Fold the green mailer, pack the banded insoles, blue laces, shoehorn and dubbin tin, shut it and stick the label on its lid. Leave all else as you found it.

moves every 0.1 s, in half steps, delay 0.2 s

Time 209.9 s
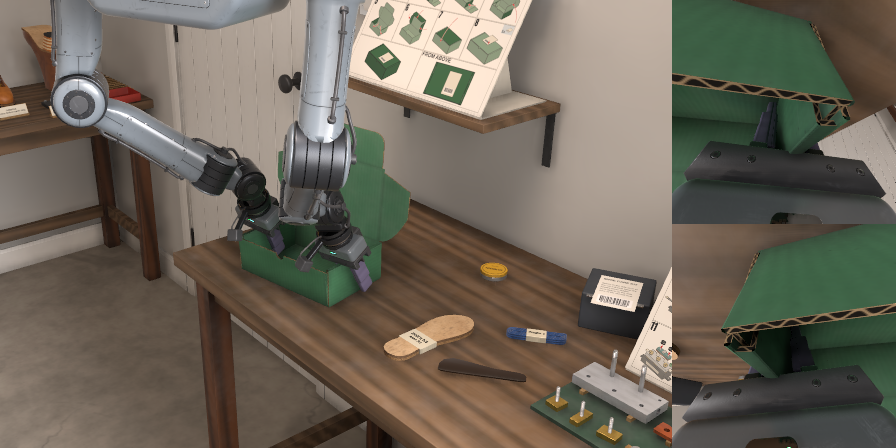C525 R508712632534590527426508567022e491611546 L461712673521590539422492562022e380612626

R501522504
L502524499
hold
hold
hold
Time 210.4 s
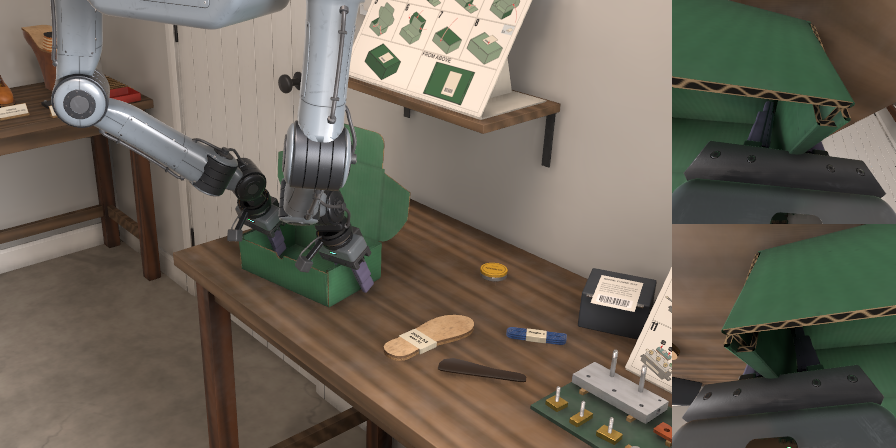C525 R508712632534590527426508567030e491611546 L461712673520590539422491562030e381612626

hold
R500490504503502497503 L504492499503498497500
R500454506501500504503 L505460496497500497500e474494504
R500412506490498519503 L506422498482502504500
R500390504480496533500 L504402500468502512500
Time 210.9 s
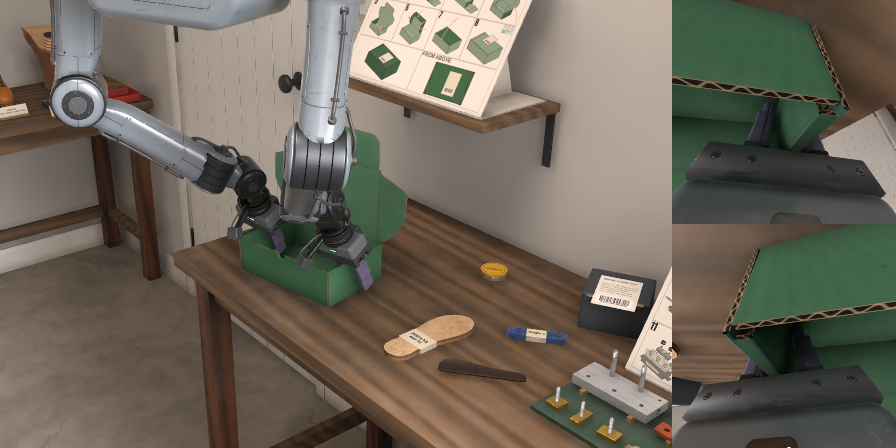C525 R508708632531591526426506567032e491611544 L461708672521591537422493562030e378612627

R503424503486498525500e528496483 L501432504478502510500
R502472499e548500491 L498478501
Re551500494 L497500497498500501500
R501502497500500500540e547496493 L498500501498500501510
R517494470496502506540e526490471 L495476504493514505500
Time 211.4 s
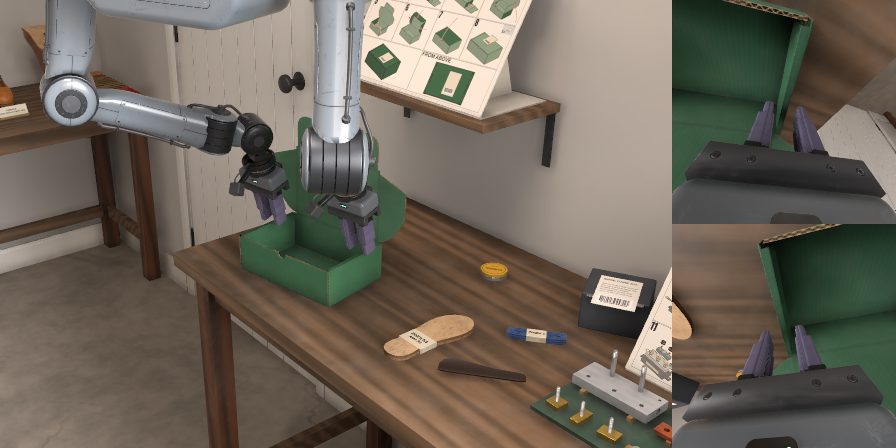C525 R508692633516597518424501565033e500610539 L462694672516596522423498564030e375611625

R533484434492506512540e485482444 L486446507489532511500
R546484406490510512540e451476431 L473438514492552512500
R552488393490512512527e427472436 L468444523495566510500
R557492391491512510500 L471454530496570508500
R559496390491514510500 L477462534498568505500
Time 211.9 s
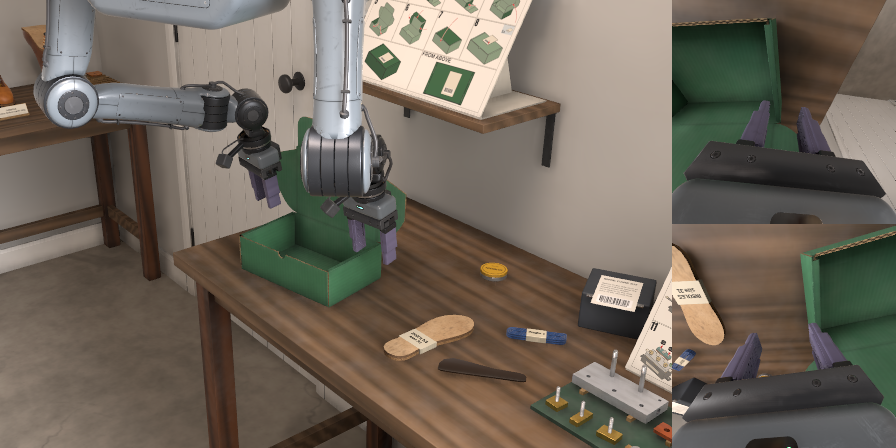C525 R518688615508599510429499570080e494605526 L457682676514598511451497587040e376611620

R557500395490514508500 L482472537498568505500
R551502402492512507500 L484478542498568505500
R546500419493510505500 L490482548496568501500
R534502436493508505500 L494484552497568499500
R523502464 L498488552497564499500
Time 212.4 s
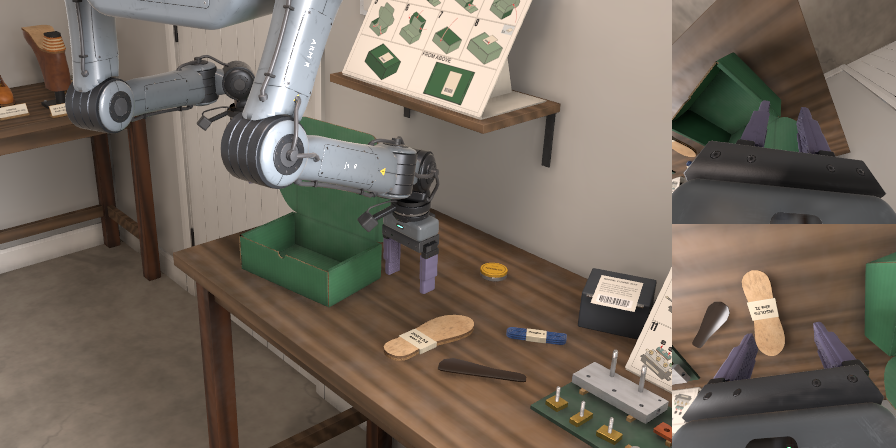C525 R532688587501600502437499578080e471601527 L451674687514599499515499599040e398613618

R508500486 L501492553499560498500
R502500499 L502494546499550498500e542490548
L501498538499538498500e525492538
L502500523499524498500e511496524
hold
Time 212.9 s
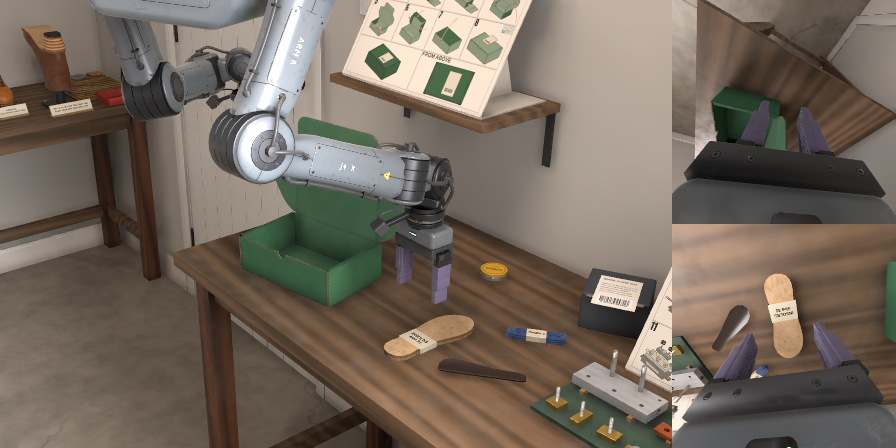C525 R534688583500600500438500579080e469601530 L452671699514599490562499579040e414610631

hold
hold
hold
R500508500e504508499 L501508502e498508501
R500522500e504522499 L500522500e501522502
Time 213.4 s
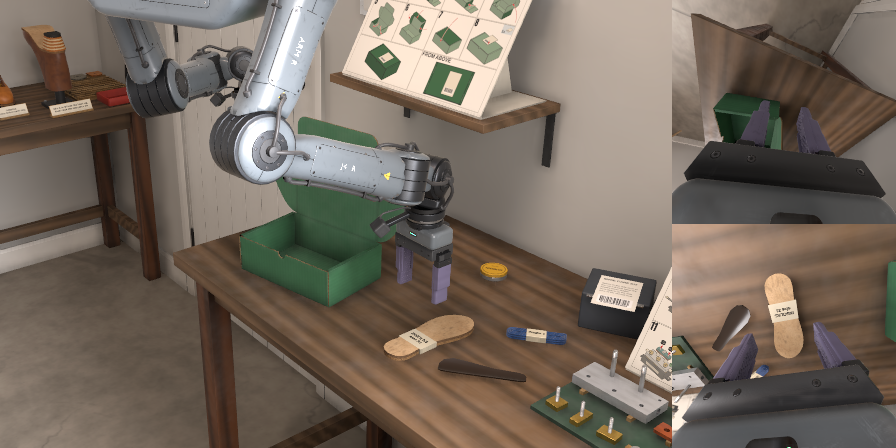C525 R534688583500600500438500579080e469601530 L452671700514599490565499576040e415610632

R500534500e500534500 L499534498e502534499
R500532500e499534503 L500532500e502534499
R500520500e499522503 L500520500e502520499
Re500508500 L501506502
hold
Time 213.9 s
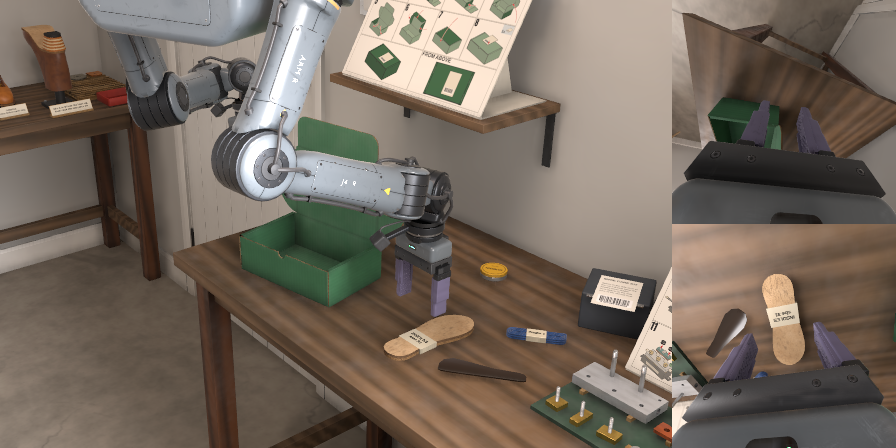C525 R534695583500600500438500579080e469608530 L452678700514599490565499576040e415617632

hold
hold
R500534500498500501500
R500568500
R502578499
R500572500500500500465
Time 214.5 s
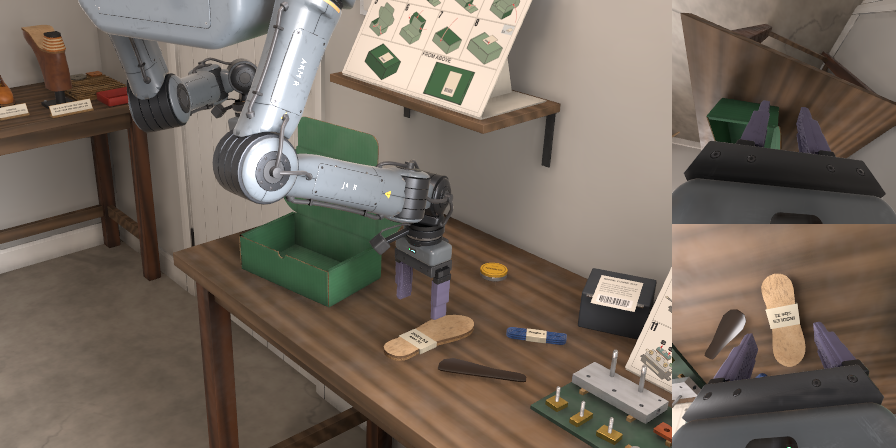C525 R534700583500600500438500579080e474609528 L452678701514599490565499576040e415617632

R500552500
R500530500
R500514500
hold
hold
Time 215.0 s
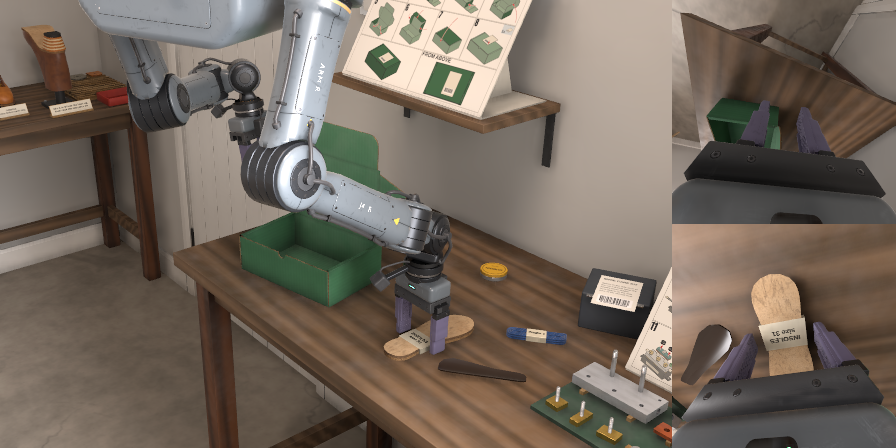C525 R535714583500600499438500579071e480612530 L452678701514599490565499576040e415617632

hold
hold
hold
R498480501
R499458503
R495440510
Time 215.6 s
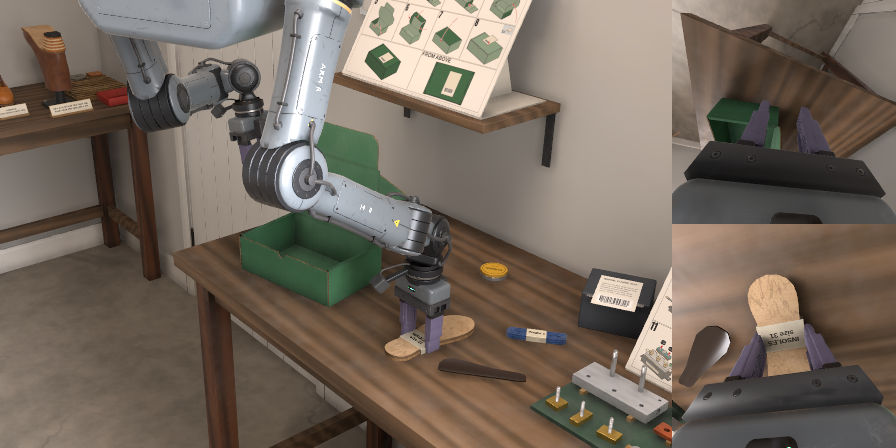C525 R535713583500600499438500579053e479611529 L452678701514599490565499576040e415617632

R485430523
R462432553
R440440578500496500500
R428456576500468500500
R427474557500440500500
